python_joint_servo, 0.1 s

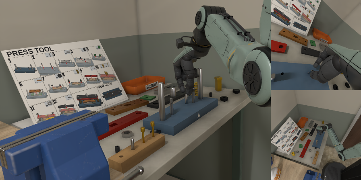R joints 49 7 106 9 -77 -15, 466 -373 81, 0 -2 -100, 83 -55 1, 5, tips 19 38 149, 21 73 150, 8 52 87, -14 49 79. Torso joints 730. Base. Camera 76 406 306, 60 -76 -24, -80 -60 -8
arm.servo_j([0.861, 0.129, 1.858, 0.160, -1.346, -0.265])
arm.gripper.move(0.005)
arm.move_thumb(0.019, 0.038, 0.149)
arm.move_index(0.021, 0.073, 0.150)
arm.move_middle(0.008, 0.052, 0.087)
arm.move_ring(-0.014, 0.049, 0.079)
torso.move(0.730)
base.move(0.000, 0.000, 0.000)

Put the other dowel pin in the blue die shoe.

arm.servo_j([0.808, 0.098, 1.946, 0.126, -1.401, -0.208])
arm.gripper.move(0.006)
arm.move_thumb(0.019, 0.039, 0.149)
arm.move_middle(0.008, 0.052, 0.090)
